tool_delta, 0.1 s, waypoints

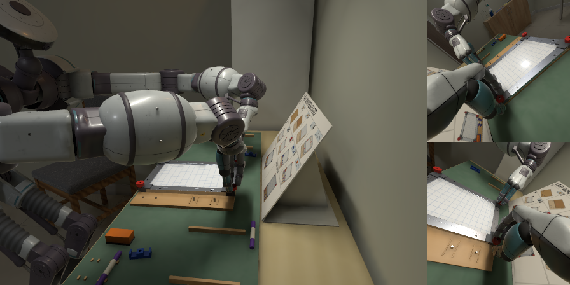R 35 394 738, 1 100 2, 37 -2 93, 24, tips 21 37 153, 34 80 154, 9 82 155. L 72 396 960, 0 100 -2, 35 2 94, 23, tips 21 -37 153, 34 -80 155, 9 -80 155. Base. Camera 1242, -1 34 94, 100 4 0

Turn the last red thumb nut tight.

R479502502500500502497t500500500i500499500m500495499 L521499502500500501498t500500500i500501499m500502500 B500500500
